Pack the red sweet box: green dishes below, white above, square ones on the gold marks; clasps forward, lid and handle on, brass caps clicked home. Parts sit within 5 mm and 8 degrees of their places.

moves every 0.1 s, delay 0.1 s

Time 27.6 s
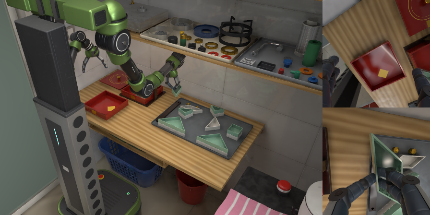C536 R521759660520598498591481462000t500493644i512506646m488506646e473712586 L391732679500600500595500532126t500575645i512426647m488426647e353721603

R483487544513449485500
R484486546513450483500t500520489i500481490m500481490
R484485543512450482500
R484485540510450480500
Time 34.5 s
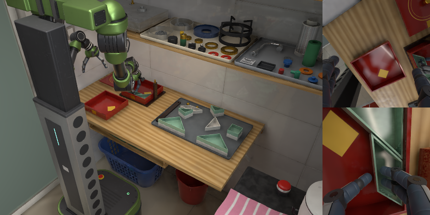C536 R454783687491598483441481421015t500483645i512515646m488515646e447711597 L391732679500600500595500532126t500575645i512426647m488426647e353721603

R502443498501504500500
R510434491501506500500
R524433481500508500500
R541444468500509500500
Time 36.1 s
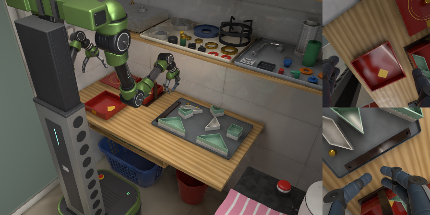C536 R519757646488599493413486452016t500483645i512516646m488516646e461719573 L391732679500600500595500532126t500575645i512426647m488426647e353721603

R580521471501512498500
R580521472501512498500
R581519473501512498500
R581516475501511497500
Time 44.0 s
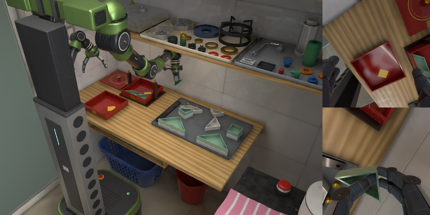C536 R526759685512595530509469595000t500494644i512508646m488508646e479696609 L391732679500600500595500532126t500575645i512426647m488426647e353721603

R438494530505552514500
R432495521500551515500
R425496511494550516500
R420499502490548516500
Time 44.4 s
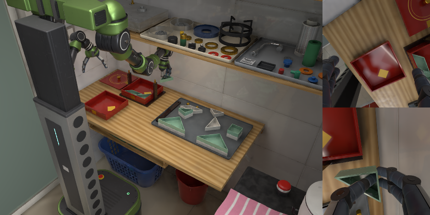C536 R508757696518594529562466571000t500494644i512508646m488508646e474694614 L391732679500600500595500532126t500575645i512426647m488426647e353721603

R418506493488544514500
R421515487488540511500
R431525483491533507500
R445532482495527505500
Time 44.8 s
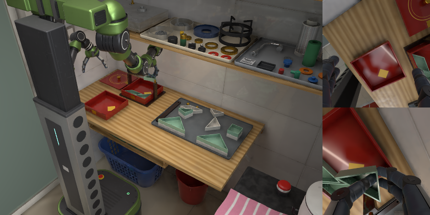C536 R483759696514599510592483535000t500494644i512508646m488508646e466696614 L391732679500600500595500532126t500575645i512426647m488426647e353721603

R460533481498518503500
R474530483
R485520488500504501500
hold
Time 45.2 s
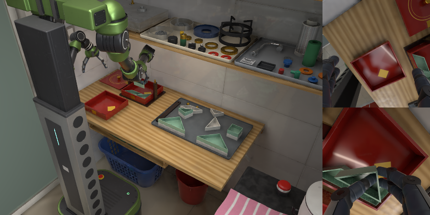C536 R468769691512599502599488512000t500494644i512508646m488508646e460702609 L391732679500600500595500532126t500575645i512426647m488426647e353721603

hold
hold
hold
R500499498
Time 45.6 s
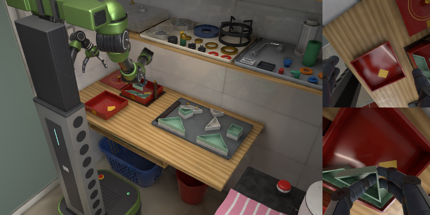C536 R466772690511599502599489511000t500494644i512508646m488508646e459704607 L391732679500600500595500532126t500575645i512426647m488426647e353721603

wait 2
R502503498
R503507498
R503513498
R502517498t500520488i500480490m500480489
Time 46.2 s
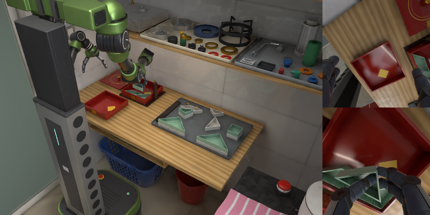C536 R467773690511599502599489511000t500494644i512508646m488508646e459704607 L391732679500600500595500532126t500575645i512426647m488426647e353721603

R501520499
R500521499
R500519499
R499516499
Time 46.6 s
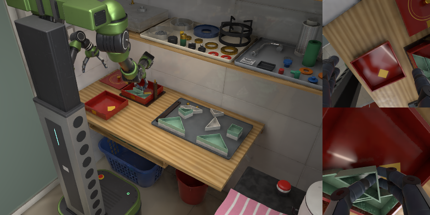C536 R467780690511599502599489511000t500494644i512507646m488508645e459703608 L391732679500600500595500532126t500575645i512426647m488426647e353721603

R499511497
R498506496
hold
hold
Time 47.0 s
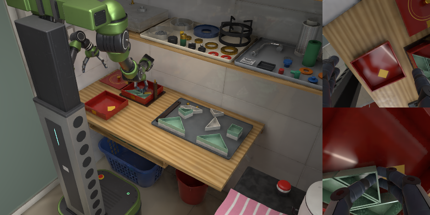C536 R467783689511599502599489511000t500494644i512507646m488508645e460702609 L391732679500600500595500532126t500575645i512426647m488426647e353721603

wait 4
R500499498
R501499498
hold
hold
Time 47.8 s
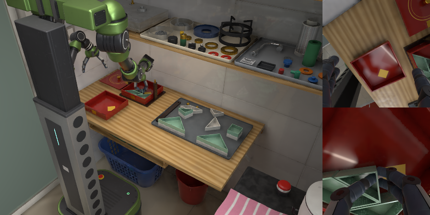C536 R467783689511599502599489511000t500494644i512507646m488508645e459703608 L391732679500600500595500532126t500575645i512426647m488426647e353721603

hold
Rt500516492i500485493m500485493
Rt500506498i500495498m500495498
Rt500499500i500501500m500501500
Rt500498500i500502500m500502500
R500500498t500497500i500503500m500503500
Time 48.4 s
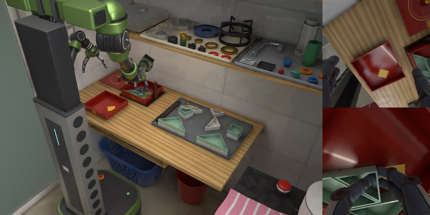C536 R467783689511599502599489511000t500493645i512508646m488509646e460703608 L391732679500600500595500532126t500575645i512426647m488426647e353721603

Rt500496500i500504500m500504500
hold
R500499499t500496500m500501500
Rt500497500m500501500
Rt500497500i500501500
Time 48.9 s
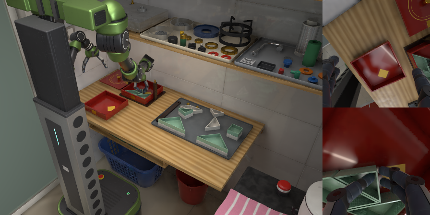C536 R467784689511599502599489511009t500487645i512513646m488513646e460703608 L391732679500600500595500532126t500575645i512426647m488426647e353721603

R500497499i500501500
R500486499
R500473496
R500460485501504500500
R501452469503510501500
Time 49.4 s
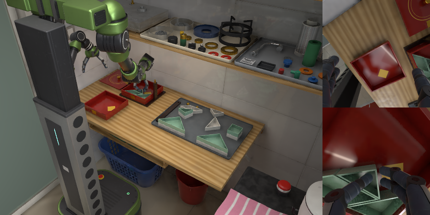C536 R467780689511599502599489511012t500485645i512514646m488514646e459703607 L391732679500600500595500532126t500575645i512426647m488426647e353721603

R503453449504515501500
R506457434505519501500
R513464425505522500500
R521469423505524500500
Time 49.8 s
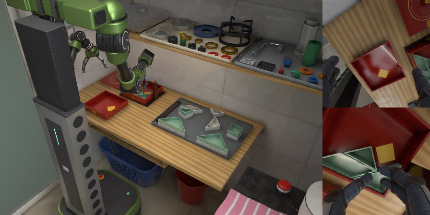C536 R468766677511599505599489498012t500485645i512514646m488514646e457714590 L391732679500600500595500532126t500575645i512426647m488426647e353721603

R533476426505525499500
R544483431505526499500
R555493440505527498500
R563500448505528498500
